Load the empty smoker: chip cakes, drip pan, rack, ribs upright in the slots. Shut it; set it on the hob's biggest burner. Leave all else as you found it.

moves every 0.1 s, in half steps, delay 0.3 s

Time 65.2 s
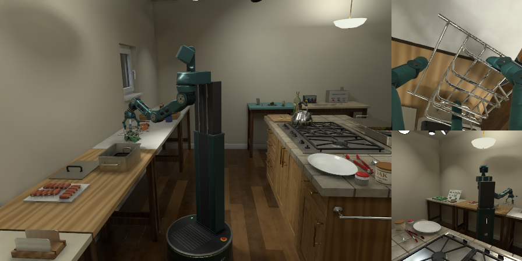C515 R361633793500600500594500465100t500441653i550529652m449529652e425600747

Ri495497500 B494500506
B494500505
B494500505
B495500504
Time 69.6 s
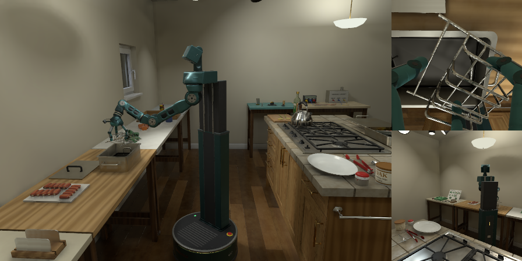C515 R354631717500600501554500584100t500441653i551529652m450529652e422602721

R509498442500468500500
R506498462498480499500
R505498483498490499500
hold
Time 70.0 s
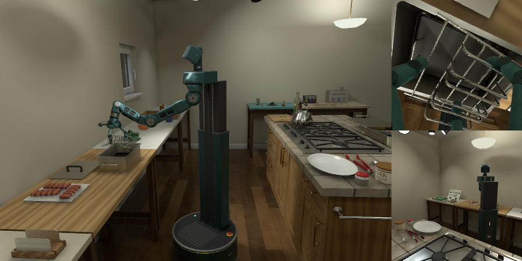C515 R356631697500600501520499598100t500441653i551529652m450529652e420600711

R500498500500500500500
Rm504497501
hold
hold
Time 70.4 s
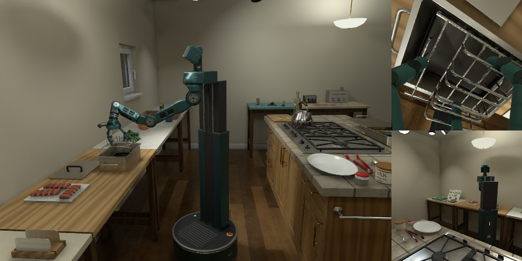C515 R357631692500600500510500599100t500441653i551529652m450529652e419599708

R501512502502500501500
R503534505505500504500
R504556507507500506500
R504568507506500508500m506497500
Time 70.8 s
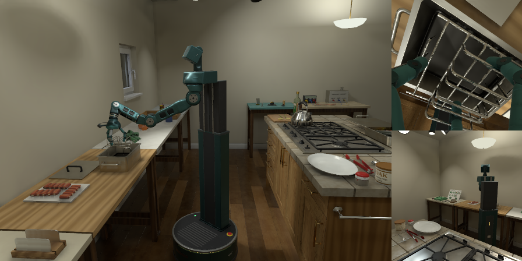C515 R356630692500600500510500599101t500441653i550529652m449530653e419599708

R503574505504500509500
R503578503504500509500
R504568501502500507500
R502550501
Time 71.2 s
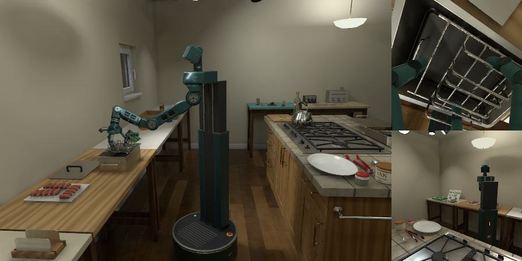C515 R357641693496600503511497599101t500441653i550529652m449530653e423605708

R502532499499500502500
R506524500
R509516498500500500500i495497501
R509510498501500496500
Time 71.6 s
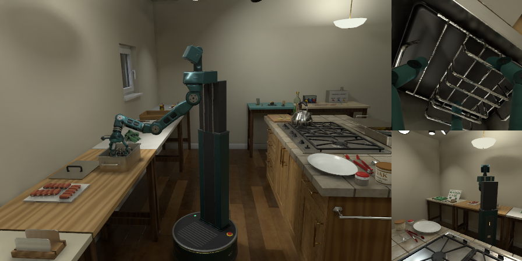C515 R357655694492600505511496599100t500441653i550529652m449529652e428613708

R504508499500500494500
R498508499498500491500
R496508501499500489500m506497500
R496508501501500490500
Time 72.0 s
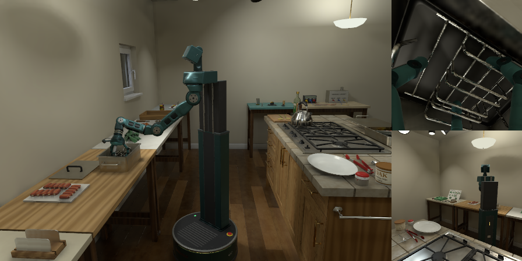C515 R359659693492600505511496599101t500441653i551529653m449529652e430615708

R498506501500500494500i494497500
R498502499
hold
hold
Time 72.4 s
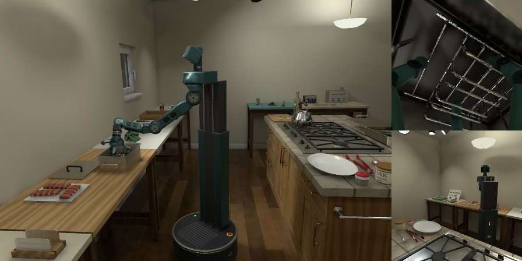C515 R358661693499600504510496599100t500441653i551529653m450529652e426610708

Ri506503500m494503500
Ri508505500m492505500
Ri509505499m491505499
hold
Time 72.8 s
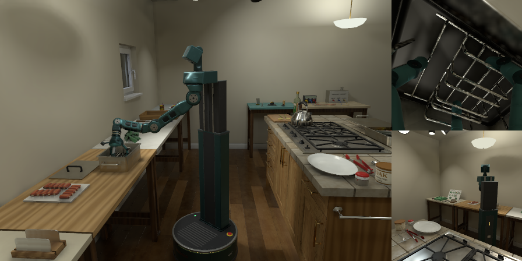C515 R358661693500600504510496599100t500441653i551529653m450529652e425609708

Ri500500499m499500500
Ri498499501m502499501
hold
hold
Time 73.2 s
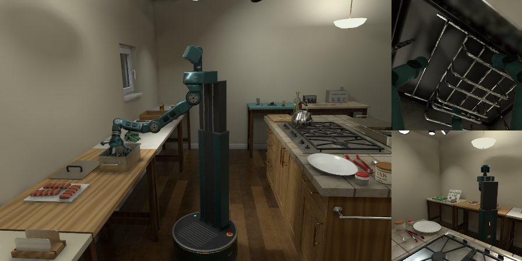C515 R358661693500600504510496599113t500442653i559534652m441534652e425609708

Ri499499500m501499500
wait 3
R500480500
R500456500
R500430500
R500416500
R500410500i498499500m502499501
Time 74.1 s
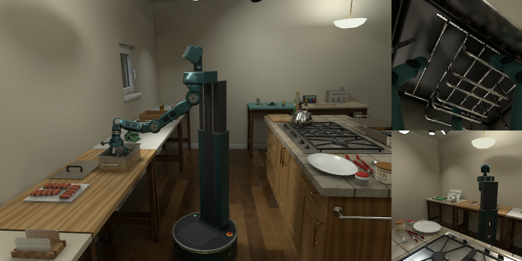C515 R358660693500600504510496599109t500442653i557533653m443533652e425609708

R502418501501500498500m501499500
R500436500
R500458500
R500480500m499500500
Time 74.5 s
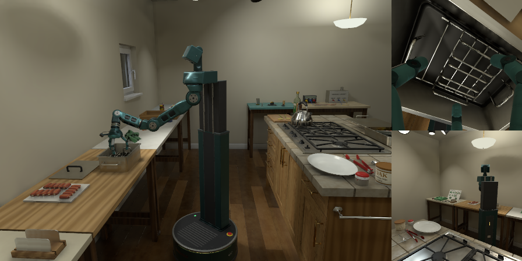C515 R358644693500600504510497599110t500442653i557533653m443533652e423605708

R500492500
hold
hold
hold
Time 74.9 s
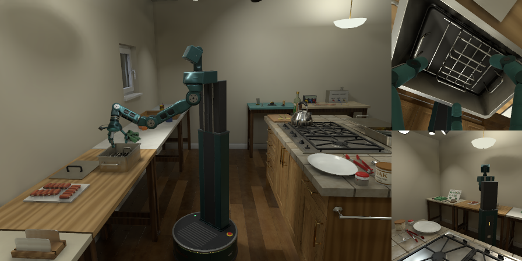C515 R358634693500600504510496599109t500442653i556532652m444532652e420601708

B506500505
B515500514
B527501525
R495504490 B538501533
R495504488 B549502541
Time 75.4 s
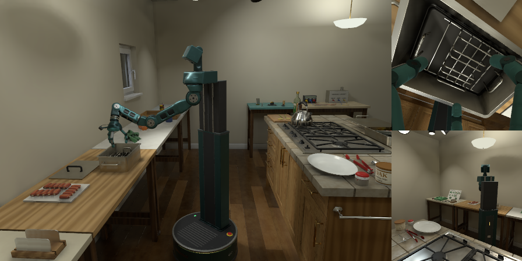C515 R358634693500600504510496599109t500442653i556532652m443533653e420601707

B556502548
B562503556
B566503560
B569504563
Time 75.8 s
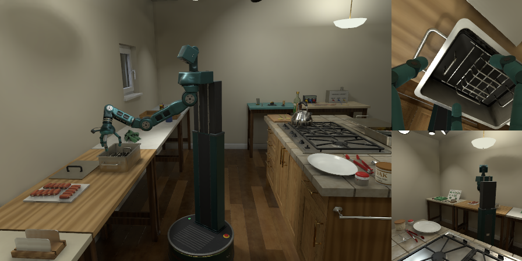C515 R351634668500600503501497600109t500442653i556532652m443533653e412601688

R502500496 B569504563
B568504562
B564503558
B559503553
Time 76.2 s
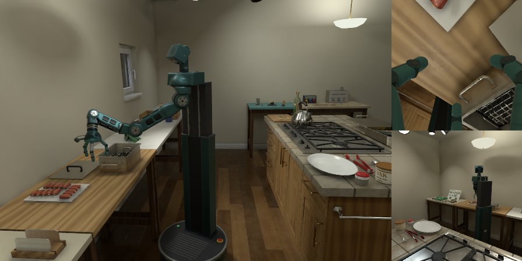C515 R345634620500600504483496599109t500442653i556532652m443533653e401601651

B552503548
B543502540
B533501529
R500496506 B522501518
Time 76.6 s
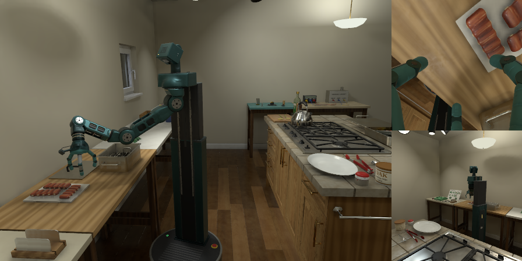C515 R347634572499600504467496594109t500442653i556532652m443533653e397601613

B510501509
R498496510
hold
hold
